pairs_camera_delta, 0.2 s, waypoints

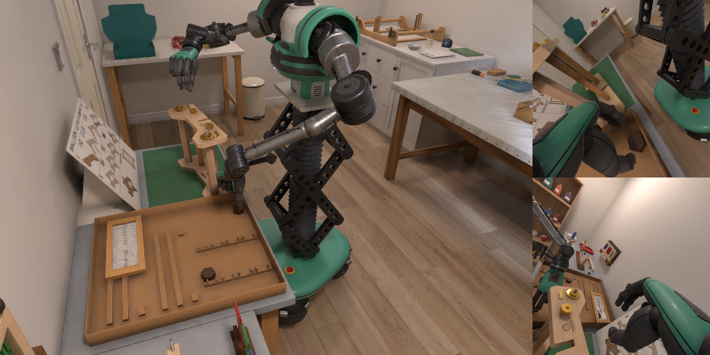R -256 -294 1201, -7 99 11, -18 9 -98, 34, tips 15 22 124, 24 71 125, 7 71 126, -10 41 66, -22 39 60. L -93 60 1171, 1 84 54, 32 51 -80, 46, tips 15 -16 124, 24 -77 126, 6 -77 125, -10 -40 66, -21 -39 59. Base. Camera 750, 0 -84 -54

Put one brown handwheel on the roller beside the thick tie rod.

R: position x=+0 y=+0 z=+0 grip=+1 thumb thumb_x=+0 thumb_y=+0 thumb_z=+0 index index_x=+0 index_y=+0 index_z=+0 middle middle_x=+0 middle_y=+0 middle_z=-1 ring ring_x=+0 ring_y=+0 ring_z=+0 little little_x=+0 little_y=+0 little_z=+0 | L: position x=+0 y=+17 z=+14 grip=+1 thumb thumb_x=+0 thumb_y=-1 thumb_z=+0 index index_x=-1 index_y=+0 index_z=+0 middle middle_x=+0 middle_y=+0 middle_z=+0 ring ring_x=+0 ring_y=+0 ring_z=+0 little little_x=-1 little_y=+0 little_z=+0
